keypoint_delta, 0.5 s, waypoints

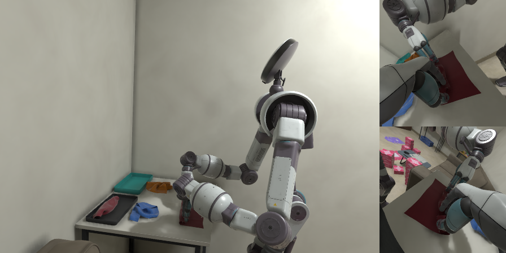R 31 655 1455, 0 100 -1, -5 -1 -100, 26, tips 21 35 153, 30 82 154, 6 82 154. L 23 665 1284, 0 100 3, -2 3 -100, 28, tips 21 -34 153, 30 -82 155, 6 -82 154. Base. Camera 704, 1 14 99, 100 -6 0

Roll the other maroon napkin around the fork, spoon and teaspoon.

R522480493503501510497500490t500493500i500506500m500506500 L516478499499502492503500511t500506500i500494500m500494500 B500500500
